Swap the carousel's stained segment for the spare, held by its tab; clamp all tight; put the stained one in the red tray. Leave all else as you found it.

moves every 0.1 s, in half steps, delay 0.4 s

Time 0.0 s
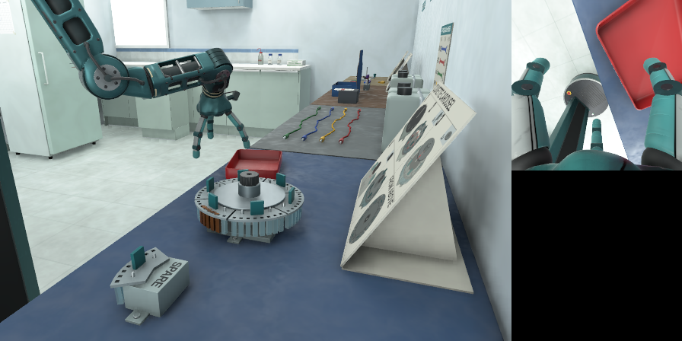C519 R474568513505599511534509407148t500416653i573542653m427542653e420515458

hold
R499488498500502500500t500506500i495497500m505497500
R501468497502506499500t500512500i490494500m510494500
R500458488504516495500i490494500m510494500
R500460477505526493500t500509500i491495500m509495500
R500468468507534492500t500506500i491495500m509495500
R501472465508536491500t500505500i491495500m509495500
R502478467510536490500t500505500i491495500m509495500
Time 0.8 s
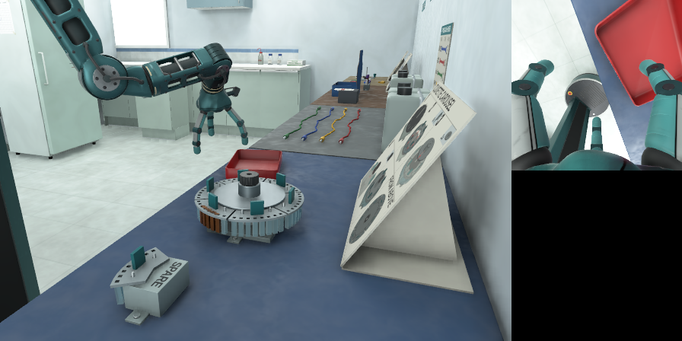C519 R475562513507599512530509405131t500426653i564537653m436537653e418516457

R504482470510536490500t500507500i491495500m509495500
R502486471511536491500t500508500i490495500m510495500
R502488471511534491500t500508500i490494500m510494500
R502488471514534492500t500508500i490494500m510494500
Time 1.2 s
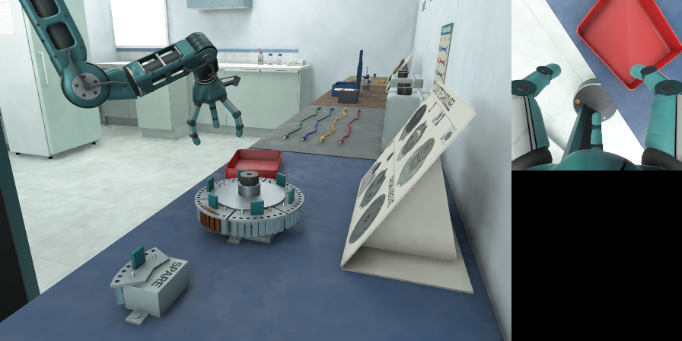C519 R475556506517597515506514401111t500433653i554531653m446531653e409520451

R500488472514534492500t500508500i490494500m510494500
R500488472514534492500t500508500i490494500m510494500
R500488472516534491500t500508500i495497500m505497500
R502488471517534493500t500511500i495497500m505497500
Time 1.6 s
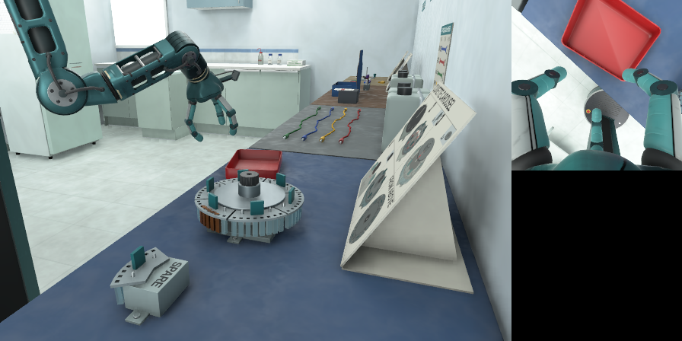C519 R476553500527595518483523404088t500443653i543525653m457525653e400522446

R503488468517532493500t500512500
R502488464518532492500t500501499i497499499m503499499
R501486462518532492500t500508498i487492496m513492496
R502486460518530494500t500504500i499499500m501499500
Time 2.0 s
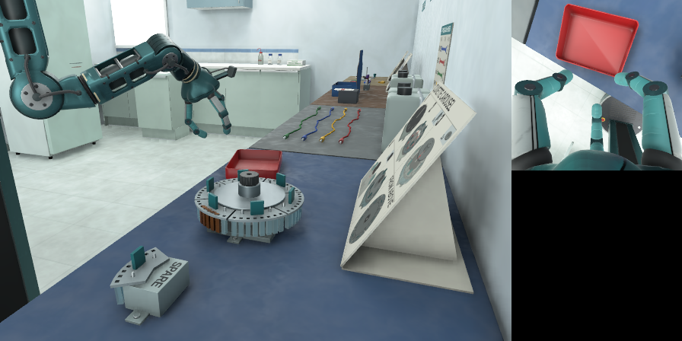C519 R476551494537591521462535415068t500453653i534520653m466520653e390523441

R503486461518526494500t500508499i493496498m507496498
R504490470513520495500t500514496i488493495m512493495
R501496486t500500501i504502501m496502501
Rt500497501
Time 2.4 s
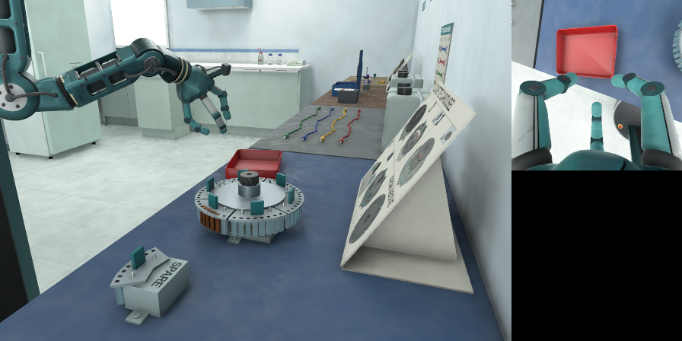C519 R477548487546586523446547430049t500462652i526515651m474515651e381522437

hold
hold
R500494500
R500482500e503482501
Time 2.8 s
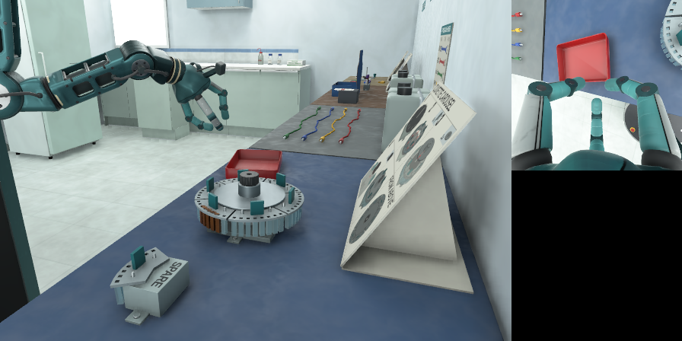C519 R477546483550583524441553439046t500467652i526515651m474515651e377522436

R500470500e500468500
R500468500e500464500
R500480500e500478500
hold
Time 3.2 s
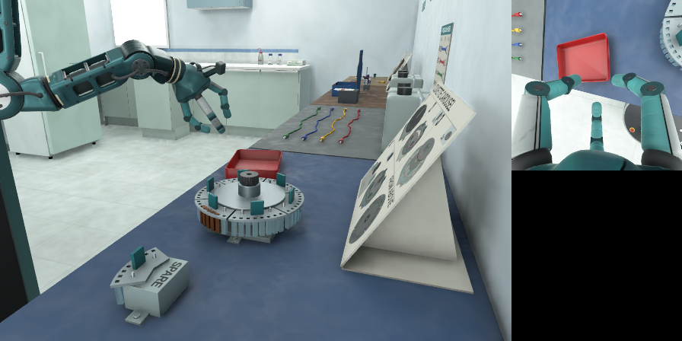C519 R477545483550584524441552438055t500464652i531518653m469518653e378521436

R500500500
hold
hold
B500500499
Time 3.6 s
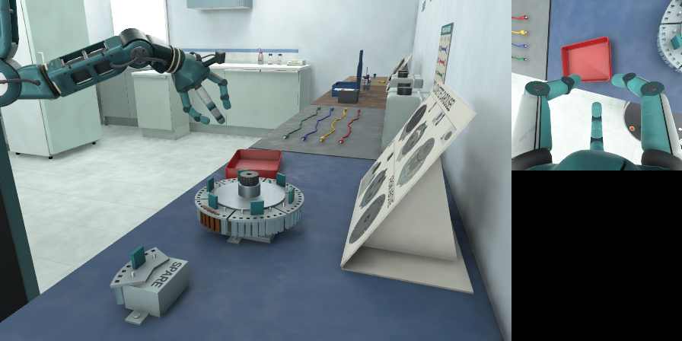C519 R477540483550584524441552438055t500464652i531518653m469518653e377515436

B500500491
B501500477
B501500461
R501500497 B501500447
R502500496 B502500436
B502500428
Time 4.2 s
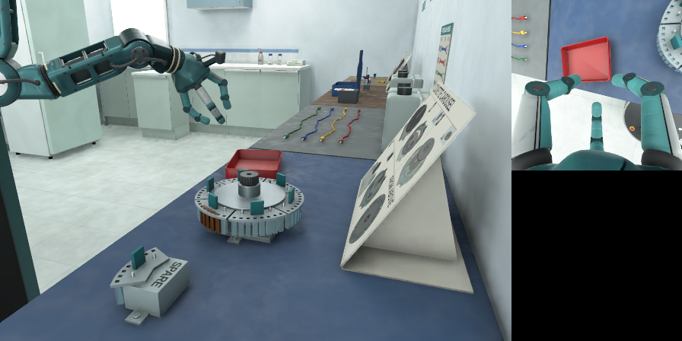C519 R478540481550583523440552439055t500464652i531518653m469518653e377516436

B502500424
B502500424
B502500428
B502500434
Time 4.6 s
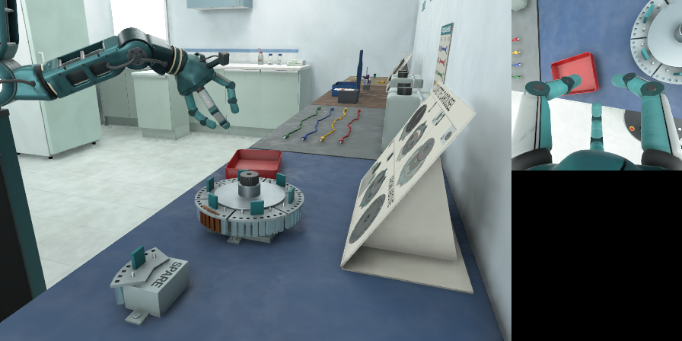C519 R484540463553583515432552449055t500464652i531518653m469518653e377516435

B502500444
B501500456
B501500471
R499500503 B500500487
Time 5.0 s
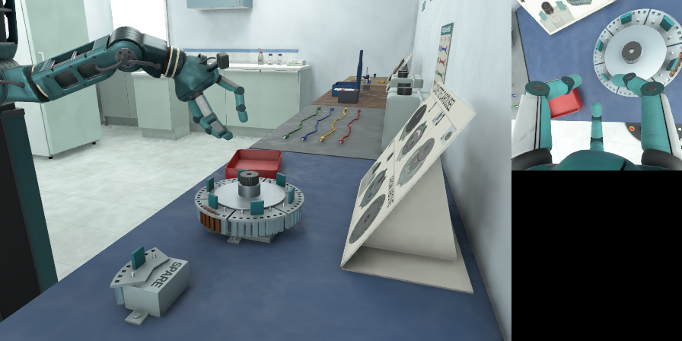C519 R487540439555584503422552465055t500464652i531518653m469518653e377516434

R500500504
hold
hold
hold
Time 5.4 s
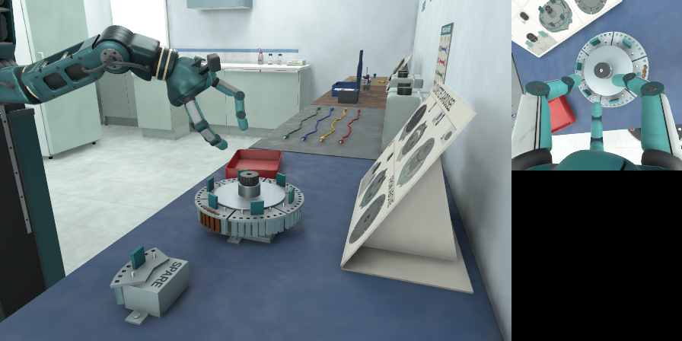C519 R486540425555583497419552474055t500464652i531518653m469518653e377516433

hold
R512510497503502512500
R526518497505506525500
R532522495506508534500
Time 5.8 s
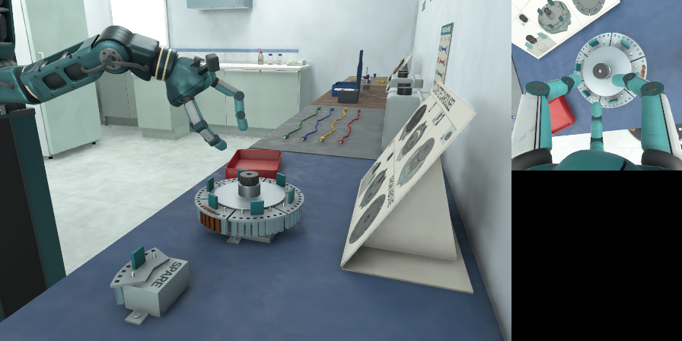C519 R486540426555583497419552474055t500464652i531518653m469518653e376516433

R530522496507510535500
R526520497505510536500
R523518496504510535500
R523518496504510535500
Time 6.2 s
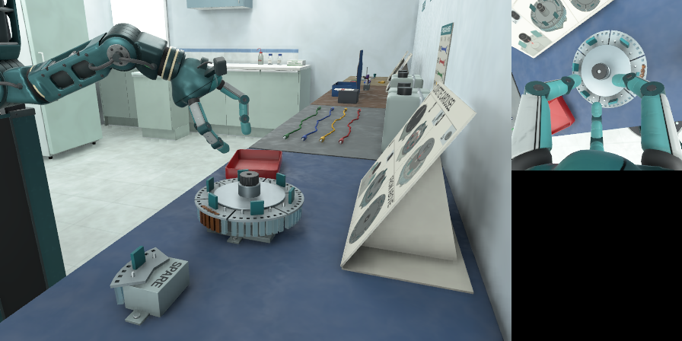C519 R489543425545589498413544477055t500464652i531518653m469518653e387517431

R523520496503510533500
R521530497502508531500
R517540497503506526500
R509544499502504515500
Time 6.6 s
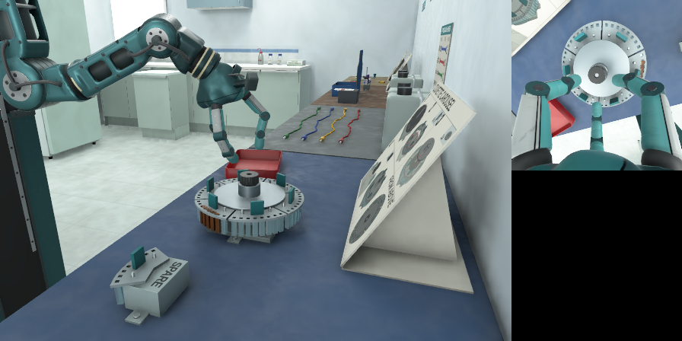C519 R494548425521598499403521485055t500464652i531518653m469518653e404515429

R502540499t500502500i497499500m503499500
R498526501t500504500i496497500m504497500
R497514499
Rt500504501i496497500m504497500
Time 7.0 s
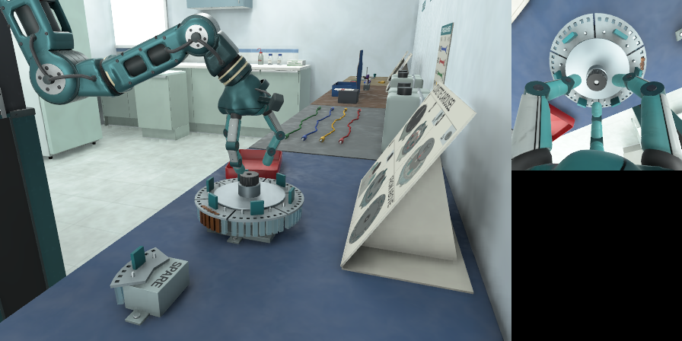C519 R497555424501600500400501491055t500464652i531518653m469518653e415513428

R502502499t500504501i496497500m504497500
Rt500504500i496497500m504497500
Rt500506500i496497500m504497500
Rt500506500i496497500m504497500
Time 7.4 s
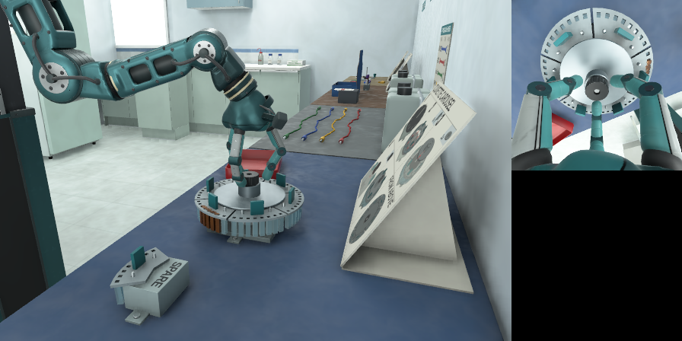C519 R497559424500600500400500491047t500468652i527516653m473516653e415513428

Rt500505500i495497500m502499500
Ri500500499m500500499
Rt500511495i486492493m515492493
R500500500500492500500t500521490i474485485m526485485
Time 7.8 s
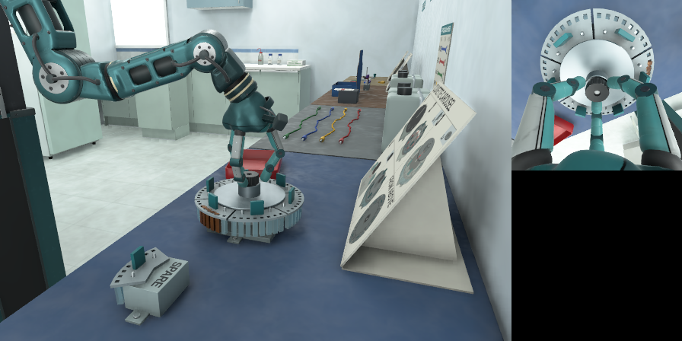C519 R497560424500600500400500491037t500473653i523513653m477513653e415513428

R498500501500456500500t500521489i473484484m527484484
R498498501500414500500
R500498500500392500500t500522489i472484483m528484483
R500498500500386500500t500525487i469482480m531482480
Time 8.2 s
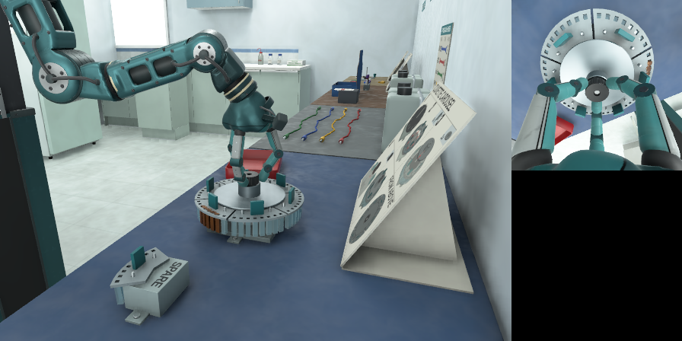C519 R497560424500600500401500489032t500477652i521512652m479512652e415513428

R500498500500386500500t500527485i466481476m534481477
R500498500501386502500t500522489i473484483m527484483
R500498500501388502500t500508497i490494496m510494496
R500498500503394501500t500499500i501500500m499500500
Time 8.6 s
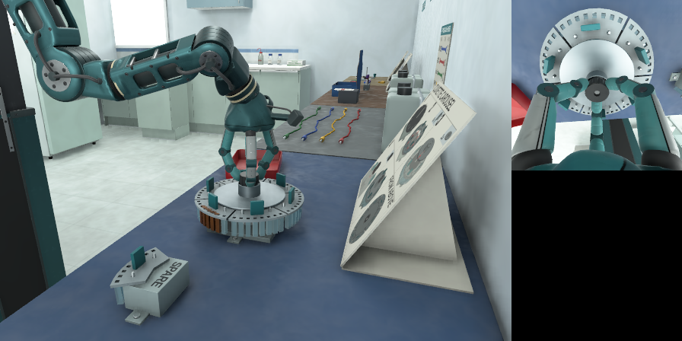C519 R497560424500600499430500429031t500477652i521512652m479512652e421511425

R500498500502434499500t500498500m499501500
R500498500500486500500t500498500i501501500m499501500
R500500500498544501500t500498500i501501500m499501500
R500500500500584500500t500494500i505503500m496502500
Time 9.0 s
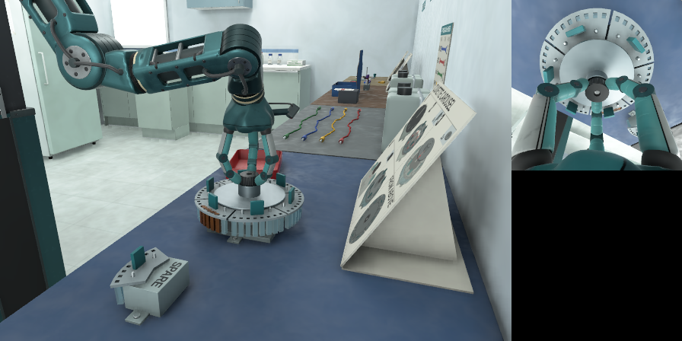C519 R497560424500600500501500400033t500476652i522513652m478513652e433504421

R497500499500602500500t500493500i506503500m494504500
R497500499500606500500t500503500i497498500m502499500
R498500501500606500500t500505500i496498500
R500500500499606498500t500505500m504498500
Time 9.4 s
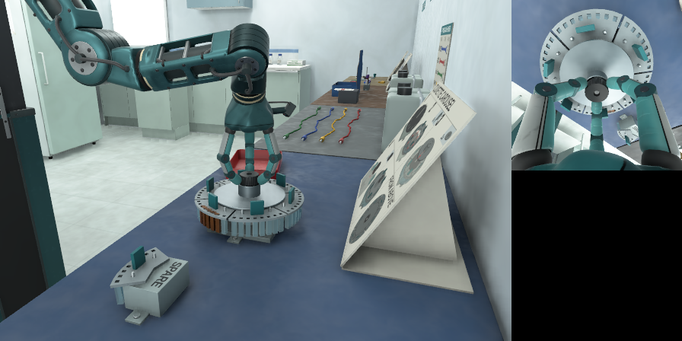C519 R497560424500600500482500402039t500473652i524514652m476514652e430506422

R501500502499606498500t500502500i496497500m504498500
R500500500499600498500t500499500i496497500m504498500
R500500500499568498500t500499500i499499500
R499500503499532498500t500506498i493496497m507496497
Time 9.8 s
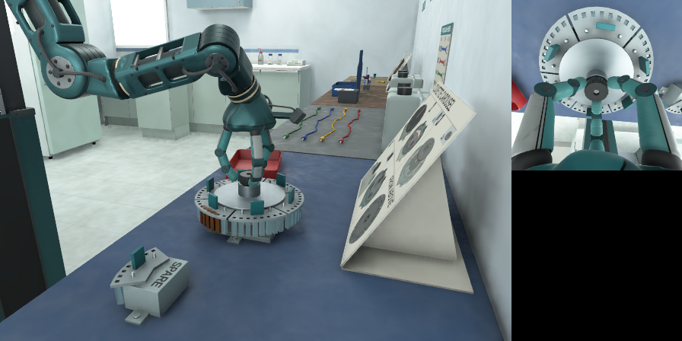C519 R497559424499600500419499441037t500473652i523513652m477513652e419511425

R501500502500512500500t500518492i479488488m521488488
R501500502500500500500t500528486i467481477m532481478
R500500500500460500500t500529485i465480474m534480475
R500498500500416500500
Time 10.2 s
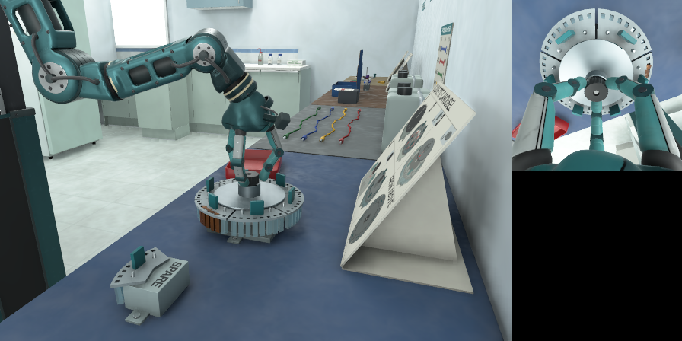C519 R497559424500600500401500487035t500473652i522512653m478513653e415513428

R500498500500392500500m533481476
R500498500500386500500
R500498500501386502500
R500498500501386502500t500521490i473485483m526485484
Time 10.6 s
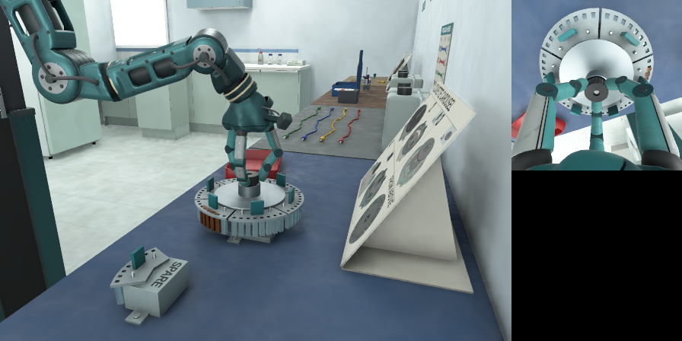C519 R497560424500600500408500462030t500476651i520512652m480512651e416512427

R500498500500386500500t500507497i490494496m510495496
R500498500502396499500t500499500i501500500m499500500
R500498500501436502500t500499500
R500498500501486502500t500498500i501501500m499501500
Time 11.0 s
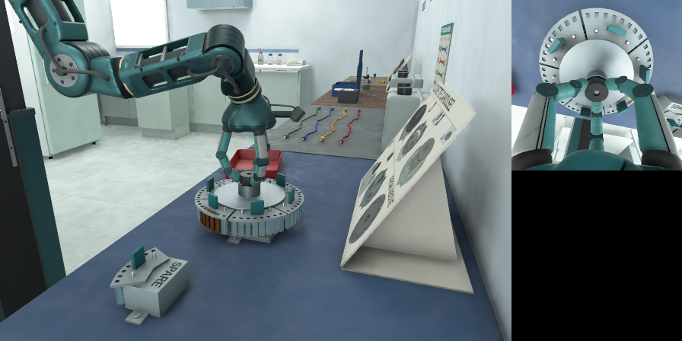C519 R497560424500600500464500407031t500476651i520512652m480512651e427508422

R500500500498542501500t500498500i501501500m499501500
R500500500500582500500t500494500i506503500m495503500
R498500501500602500500t500492500i506504500m494504500
R498500501500606500500t500501501i497498500m501499500
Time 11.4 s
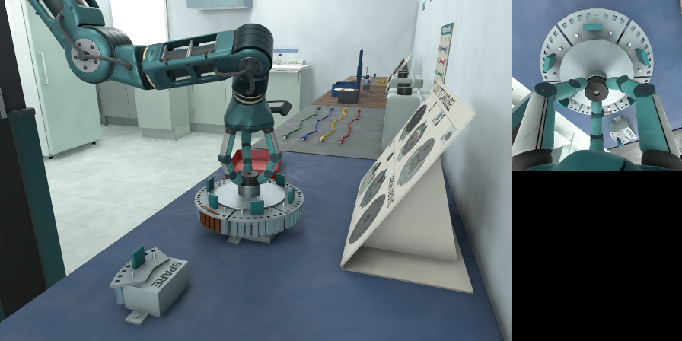C519 R497559424500600500510500400035t500474652i522513652m477513652e434503421

R498500501499608498500t500503501i496498500
R500500500499608498500m504498500
R498500501499606498500t500505500i496497500m504498500
R501500502499598498500t500506500i496498500m504498500
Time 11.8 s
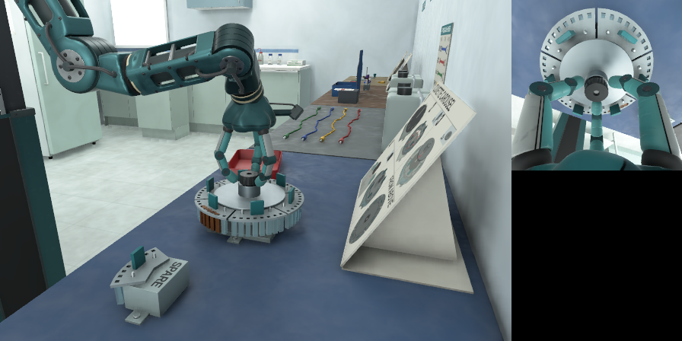C519 R497559424499600500447500415047t500468652i527515652m473516652e424509423

R501500502499564498500i498499500m504498500
Rt500502499i498499499m501499499
R498500501500504500500t500511495i484491492m515492493
Rt500521489i472484483m527485484
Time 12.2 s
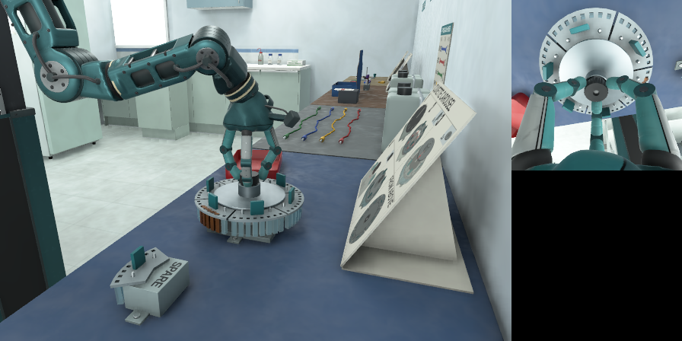C519 R497559424500600500404500474035t500474653i522512653m477513653e416513428

hold
Rm525486485
hold
hold
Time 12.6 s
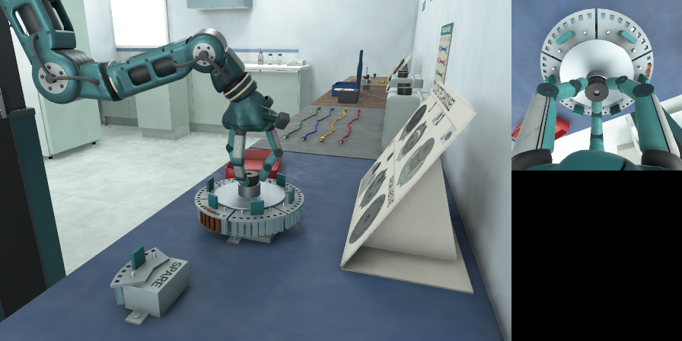C519 R497560424500600500401500485031t500476652i520512652m479512652e415513428

R498496501
hold
Rt500521490i472484483m526485484
Rt500520490i473485483m525486485
Rt500520491i474485484m525487486
R498496501500480500500t500524488i469483479m530484481
R498496501500444500500t500526486i466481476m533482478
R498496501500412500500t500528484i465480474m534481476
R498496501500394500500m534482476
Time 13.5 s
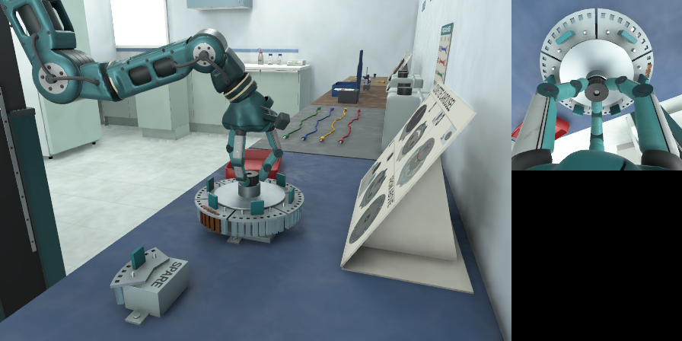C519 R497560424500600500401500485031t500477652i520512652m479512652e415513428

R498496501500388500500t500527485m534482476
R498496501501386502500m534482476
R498496501501386502500t500514494i480489490m519490491
R498496501503388501500t500499500i499500500m501500500
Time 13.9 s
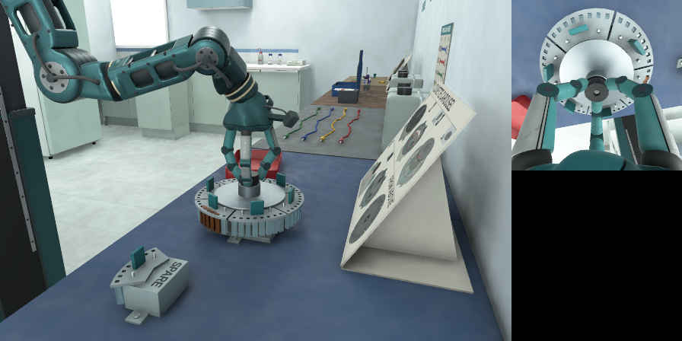C519 R497560424500600499417500444030t500477652i520512652m480512652e419511425

R498496501503414501500i501500500m499500500
Rt500499500i501501500m499501500
R498498501500516500500t500499499i501501499m499501499
R498500501498566501500t500498499i501501499m499501499
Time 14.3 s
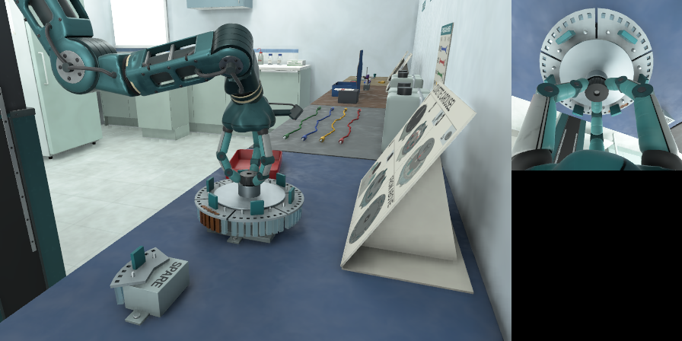C519 R497559424500600499484499401031t500477652i520512652m479512652e431505421

R497500499498596501500t500493500i506504499m494503499
R497500499500606500500t500493501i507504500m493504500
R499500498499608498500t500502501i501501500m502499501
R500500500499608498500t500503501i501501501m502499501
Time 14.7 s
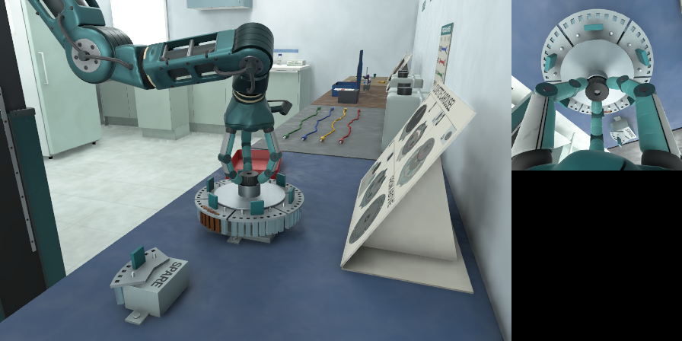C519 R497559424500600500500500400036t500475652i523513652m477513652e431505421

R501500502499608498500t500504500i501500500
R499500503499606498500t500505500m504498500
R499498503499586498500t500505500m504498500
R500498500499548498500t500499500m504497500
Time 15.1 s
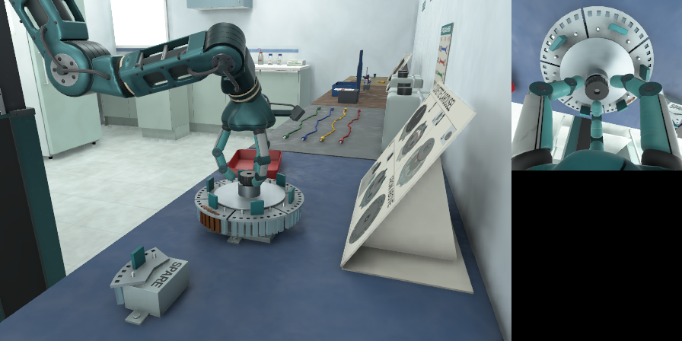C519 R497559424499600500432499427045t500471652i528516652m473515652e420511425

R499500498500520500500t500499499m504497500
R499502498500508500500m504497500
R499500498500482500500t500507498i495497498m506497497
R499500498500436500500t500514495i485491494m514492492
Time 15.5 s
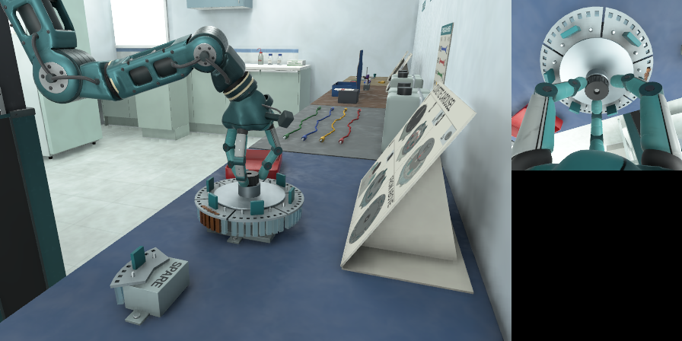C519 R497559424500600500401500484040t500474653i529517652m478513652e415513428

R499500498500402500500t500518493i481489492m519489489
R501500497500386500500t500519492i482489492m521488488
R501498497500384500500t500521490i481489491m524486485
R502498499502384499500t500524488i478487488m527484482
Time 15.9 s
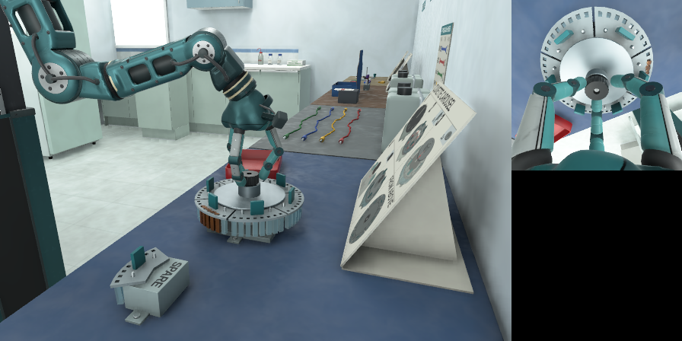C519 R497559424500600500402500480037t500474652i527516651m480511652e415513428

R502498499503386501500t500512495i489493495m515492493
R502498499501386502500t500499500i501500500m500500501
R503498501501410502500m499501500
Rt500498500i502501500m499501500
